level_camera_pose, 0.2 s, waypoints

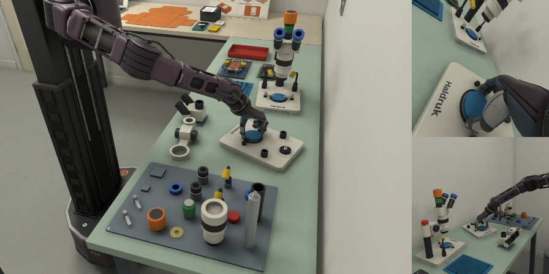R 154 619 875, 5 99 -11, 88 1 48, 53, tips 13 7 104, 20 72 105, 5 73 105, -9 36 47, -18 35 43. Base. Camera 651, 0 59 81, 100 0 0
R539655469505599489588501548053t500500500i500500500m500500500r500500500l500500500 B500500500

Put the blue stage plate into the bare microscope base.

R538655469505599489588501548038t501520497i499490500m500490499
